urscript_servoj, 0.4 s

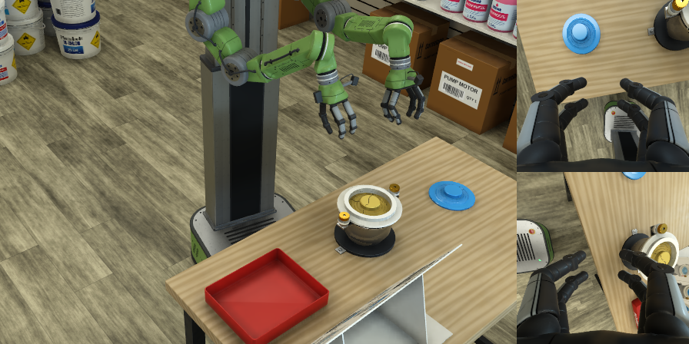R joints -28 -4 42 88 132 132 160, 504 27 1047, 32 17 -93, 95 -3 32, 47, tips 18 -32 146, 18 32 147, -18 32 147, -18 -32 147. L joints 5 -37 96 49 144 109 -130, 524 238 1049, 32 3 -95, 1 -100 -3, 47, tips 18 32 147, 18 -31 146, -18 -31 146, -18 31 146. Torso joints 825. Base. Camera 1764 -883 2049, -71 36 -60, 44 90 2
servoj([-0.4875, -0.0755, 0.7335, 1.5358, 2.3002, 2.2991, 2.7937]) # right
rq_move(159) # right
set_thumb([0.018, -0.032, 0.146]) # right
set_index([0.018, 0.032, 0.147]) # right
set_middle([-0.018, 0.032, 0.147]) # right
set_ring([-0.018, -0.032, 0.147]) # right
servoj([0.0862, -0.6392, 1.6799, 0.8602, 2.5218, 1.9111, -2.2731]) # left
rq_move(159) # left
set_thumb([0.018, 0.032, 0.147]) # left
set_index([0.018, -0.031, 0.146]) # left
set_middle([-0.018, -0.031, 0.146]) # left
set_ring([-0.018, 0.031, 0.146]) # left
set_torso([0.825])
set_base([0.000, 0.000, 0.0000])

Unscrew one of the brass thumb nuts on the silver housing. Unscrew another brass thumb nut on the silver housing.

servoj([-0.4886, -0.0751, 0.7335, 1.5354, 2.2997, 2.2992, 2.7944]) # right
set_thumb([0.018, -0.033, 0.147]) # right
set_index([0.018, 0.032, 0.146]) # right
set_middle([-0.018, 0.032, 0.146]) # right
set_ring([-0.018, -0.033, 0.147]) # right
servoj([0.0874, -0.6395, 1.6799, 0.8603, 2.5223, 1.9109, -2.2740]) # left
rq_move(158) # left
set_index([0.018, -0.031, 0.147]) # left
set_middle([-0.018, -0.031, 0.147]) # left
set_ring([-0.018, 0.031, 0.147]) # left
set_base([0.080, -0.098, 0.0780])
